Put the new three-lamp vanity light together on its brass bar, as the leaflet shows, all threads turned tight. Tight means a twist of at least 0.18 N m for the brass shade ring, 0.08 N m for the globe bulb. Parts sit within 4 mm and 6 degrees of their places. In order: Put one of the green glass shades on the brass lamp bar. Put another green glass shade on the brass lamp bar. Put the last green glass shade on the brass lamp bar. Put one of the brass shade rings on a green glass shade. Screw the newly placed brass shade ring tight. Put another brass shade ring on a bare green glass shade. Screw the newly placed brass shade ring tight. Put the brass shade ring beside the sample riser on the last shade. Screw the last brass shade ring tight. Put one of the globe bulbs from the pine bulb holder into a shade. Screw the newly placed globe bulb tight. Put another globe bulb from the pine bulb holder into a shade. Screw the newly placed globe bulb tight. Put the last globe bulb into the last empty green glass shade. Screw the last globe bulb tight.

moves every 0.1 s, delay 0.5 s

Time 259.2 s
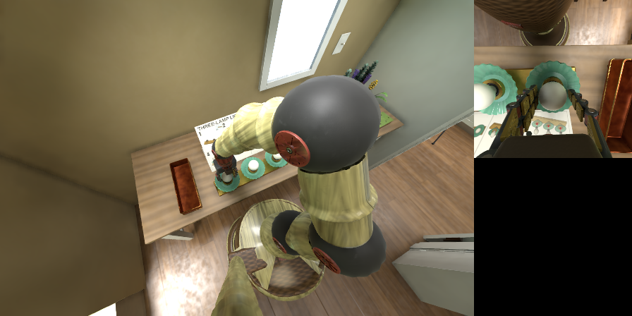C562 R491694325500600500410500456066e528538278

R501498499500504500496
R501498499500523500500
R501498499500544501500
R501498499500554501500
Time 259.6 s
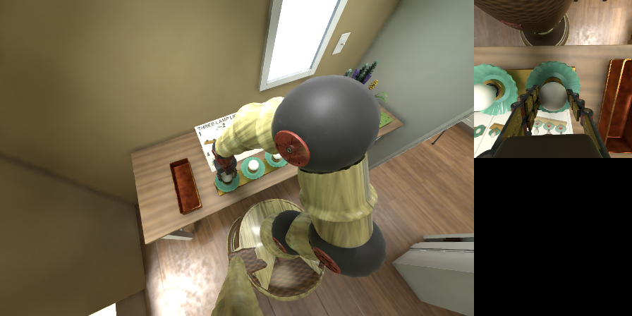C562 R491694325500600500410500456056e528538279

R501498499500556501500
R501499500500557501500
R501499500500557502500
R501499499500557502500
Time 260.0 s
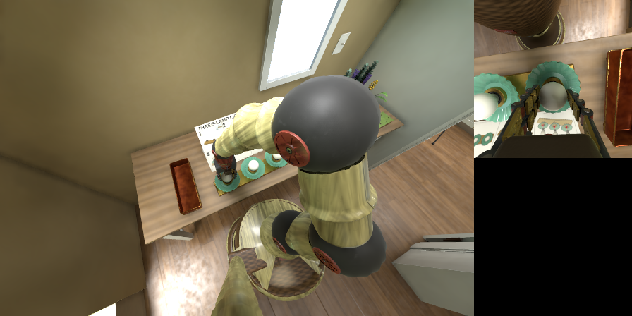C562 R491694325500600500403500478056e528538278

R501498499500556502500
R501498499500556501500
R501498499500556501500
R501498499500557501500
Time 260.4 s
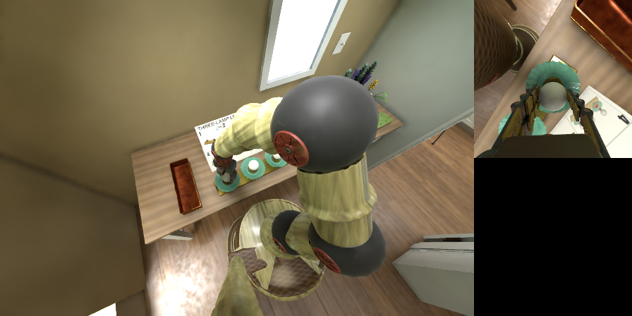C562 R491694325501600500417501556056e528539279

R501498499500557501500
R501498499500556501500
R501498499500556501500
R501498499500557501500
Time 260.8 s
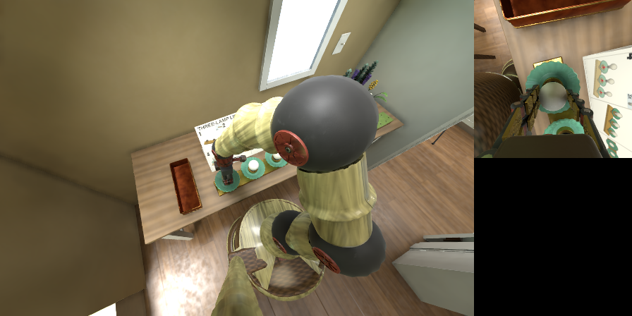C562 R491694325501600500486500599056e528539279

R501499499500557501500
R501498499499556501500
R501498499499556501500
R501499499500557501500
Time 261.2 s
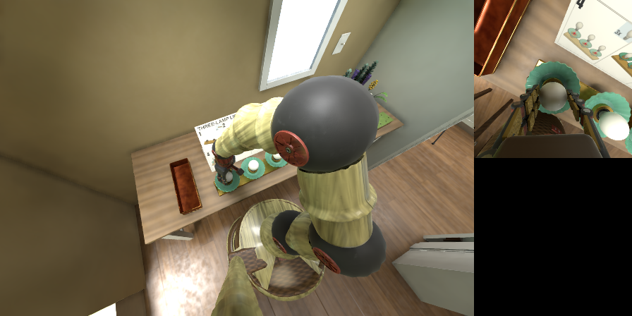C562 R491694325500600500563500578056e528539279

R501499499500557502500
R501499499500556502500
R501498499500556502500
R501498499501557501500
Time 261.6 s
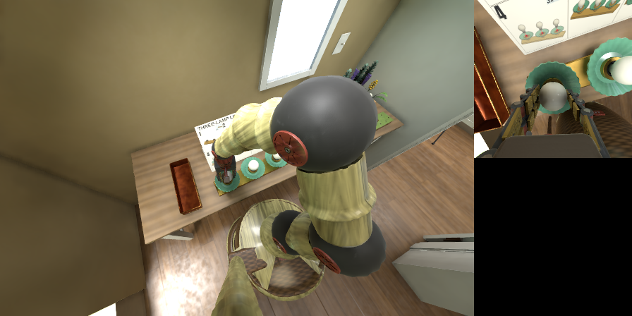C562 R491694325501600500600499506056e528539279

R501498499501557501500
R501498499501556501500
R501498499501556501500
R501498499501556501500
